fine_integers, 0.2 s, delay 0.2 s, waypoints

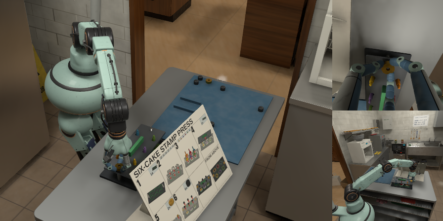R 371 -566 79, 0 0 -100, -86 50 0, 22, tips 0 -18 146, 19 2 145, -12 16 145. Base. Camera 859 -1611 1211, -23 76 -61, 95 31 2
37117,-56596,7938,-15674,27217,0,2151,0,-1766,14593,1908,248,14490,-1155,1553,14545,0,0,0

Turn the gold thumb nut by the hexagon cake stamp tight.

37087,-56528,8168,-15661,27235,12,2507,0,-2107,14617,2103,497,14514,-1541,1650,14570,27,51,-3
